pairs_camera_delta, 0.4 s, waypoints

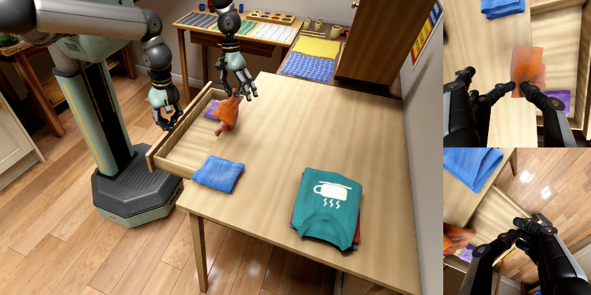R -174 -79 892, -1 71 70, -92 26 -28, 0, tips 0 -8 144, 23 3 146, 0 6 148, -23 2 146. L 43 -200 987, 8 87 49, -82 -23 53, 7, tips 0 15 146, 23 -77 145, 0 -10 146, -23 -78 145. Base. Camera 1508, 1 -72 -70

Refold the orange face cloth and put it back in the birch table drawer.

R: position x=+0 y=+0 z=+0 rotation rx=-0.1 ry=+0.0 rz=+0.0 thumb thumb_x=+0 thumb_y=+2 thumb_z=+0 index index_x=+0 index_y=+0 index_z=+0 middle middle_x=+0 middle_y=-4 middle_z=-2 ring ring_x=+0 ring_y=+0 ring_z=+0 | L: position x=+103 y=+66 z=+58 rotation rx=-6.9 ry=+3.2 rz=-9.4 grip=-7 thumb thumb_x=+0 thumb_y=-4 thumb_z=-1 index index_x=+0 index_y=-1 index_z=+0 middle middle_x=+0 middle_y=+7 middle_z=-3 ring ring_x=+0 ring_y=+0 ring_z=+0 | base forward=+0 left=+0 turn_left=+0.0
